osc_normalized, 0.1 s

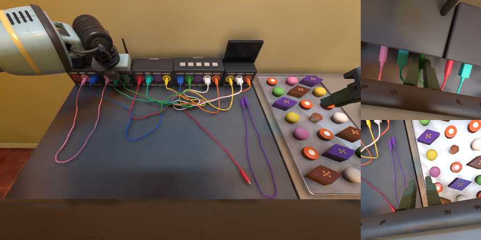R 411 -346 186, 35 1 -94, 0 -100 0, 19. L 640 218 56, 34 0 -94, -1 -100 0, 11. Base. Head 0 55. Camera 189 0 430, 57 0 -82, 0 -100 0

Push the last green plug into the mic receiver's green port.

[0.000, 0.000, 0.000, 0.000, 0.000, 0.000, 0.65, 0.000, 0.000, 0.000, 0.000, 0.000, 0.000, 1.00, 0.000, 0.000, 0.000, 0.000, 0.000]
